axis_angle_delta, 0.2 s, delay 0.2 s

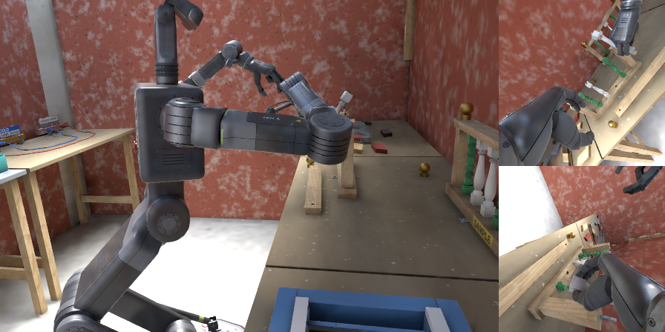R 489 15 1008, 49 -11 -86, 29 96 5, 20, tips 15 28 124, 24 64 125, 6 64 126, -10 43 56, -22 42 51. L 448 326 1136, 34 7 -94, -72 66 -21, 50, tips 15 -14 124, 24 -79 125, 6 -79 126, -10 -40 66, -21 -39 60. Base. Camera -77 -1102 1267, 27 92 -27, 95 -29 -6

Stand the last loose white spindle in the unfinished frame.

right position: 7.3 7.5 -5.0; rotation: -0.34 -0.92 -0.19 20.2; gripper: 0.5; thumb: 0.3 2.6 -1.0; index: -0.2 -1.3 -0.4; middle: -0.1 -1.4 -0.6; ring: 0.0 0.0 0.0; little: 0.0 0.0 0.0
left position: 0.0 0.0 0.0; gripper: 5.0; thumb: 0.0 0.0 0.0; index: 0.0 0.0 0.0; ring: 0.0 0.0 0.0; little: 0.0 0.0 0.0
base: 0.0 0.0 0.0
